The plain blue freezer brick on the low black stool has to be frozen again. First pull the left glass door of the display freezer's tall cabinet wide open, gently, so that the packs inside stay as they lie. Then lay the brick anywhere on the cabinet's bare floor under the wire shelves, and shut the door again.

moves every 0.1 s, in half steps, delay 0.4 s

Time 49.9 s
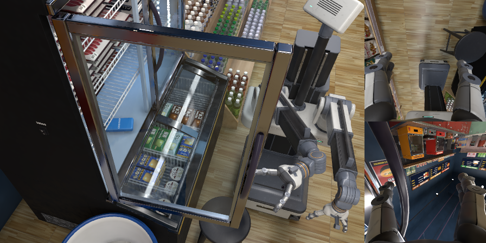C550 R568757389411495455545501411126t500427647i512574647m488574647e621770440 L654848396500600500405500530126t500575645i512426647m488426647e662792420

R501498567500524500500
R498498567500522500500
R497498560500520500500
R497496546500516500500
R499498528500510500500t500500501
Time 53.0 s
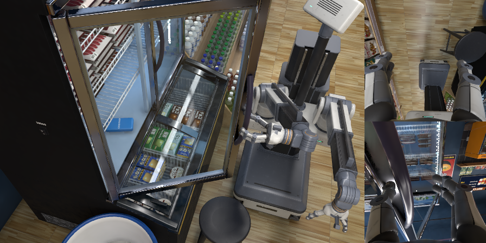C550 R561757461404494528472500404062t500440650i512519645m488519645e620772465 L654847397500600500405500530126t500575645i512426647m488426647e662792420

R479498610500518500500t500495498
R473496611500518500500t500509499
R468498602500516500500t500510499
R467498598500516500500t500512500i500501500
R465498597500516500500t500512500
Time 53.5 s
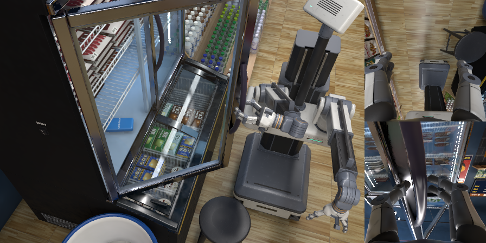C550 R556757487409494541458500409043t500458646i512518647m488518646e614773482 L654847397500600500405500530126t500575645i512426647m488426647e662792420

R461498596498518500500t500512500
R457498596498518500500t500508498i500494498m500494499
R456498593500516500500t500515494i500487495m500487496
R450498592500516500500t500500501i500501500m500501500
R448498592500516500500i500506502
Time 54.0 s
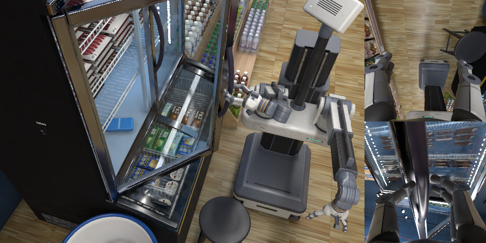C550 R548757510415495553447500415026t500476646i512519647m488519646e603774499 L654847397500600500405500530126t500575645i512426647m488426647e662792420

R444498589500516500500t500492504
R440498588500516500500t500493503
R437498584500516500500t500497501
R436498579500514502500t500499500
R433498577500514500500t500501499
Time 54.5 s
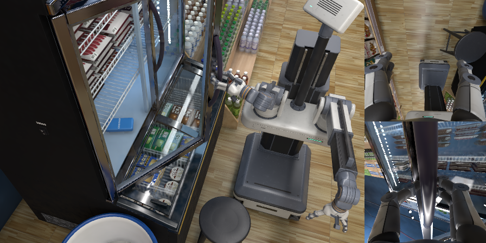C550 R534757534424495565435500424019t500481645i512518646m488518646e589775513 L654847397500600500405500530126t500575645i512426647m488426647e662792420

R429498576500516500500
R425498573500516500500t500501500
R421498571500514500500
R420496568500514500500
R419498564500516500500
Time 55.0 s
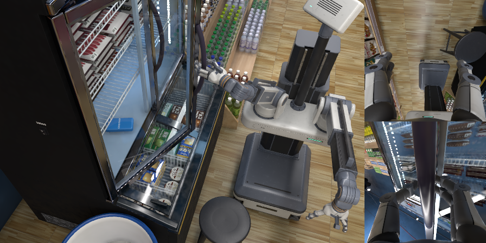C550 R517757555434494575425500434023t500479645i512519647m488519646e571775524 L654847397500600500405500530126t500575645i512426647m488426647e662792420

R417498562500516500500
R416498557500514500500
R419498552500514500500
R427498543500514500500
R436496535500516500500
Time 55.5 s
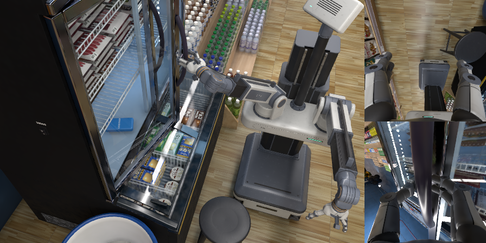C550 R493757573447494585415500447022t500480646i512518646m488519646e547774532 L654847397500600500405500530126t500575645i512426647m488426647e662792420

R448496529500516500500
R457496522500514500500
R466498518500514500500
R475498514500516500500
R482498511500516500500
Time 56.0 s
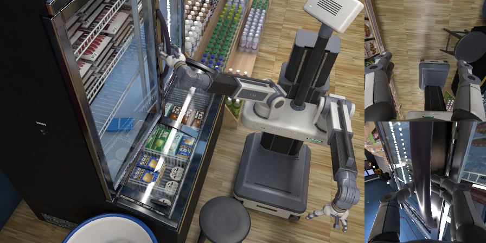C550 R477757582458494591409500458022t500480646i512519647m488519646e523772536 L654847397500600500405500530126t500575645i512426647m488426647e662792420

R488498508500516500500
R493498505500514500500
R495496505
R499496504500504502500
hold
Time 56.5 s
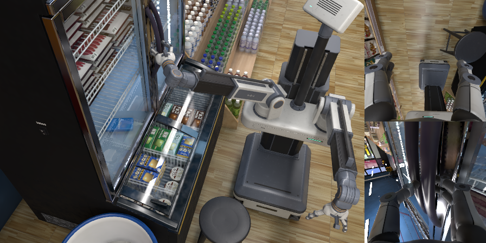C550 R471757585471494596404500471022t500480646i512519647m488519646e510771536 L654847397500600500405500530126t500575645i512426647m488426647e662792420

hold
Rt500495500i500504500m500504500
Rt500486500i500511500m500511500
Rt500484500
Rt500486500
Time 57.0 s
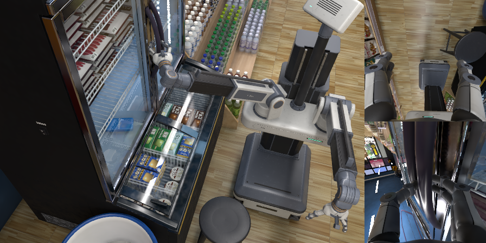C550 R470757586476494597403500476022t500480645i512519647m488519646e507771535 L654847397500600500405500530126t500575645i512426647m488426647e662792420

Rt500497500i500504500
Rt500503500
R500498500i500504500
R504498491m500502501
R507500475i500504500
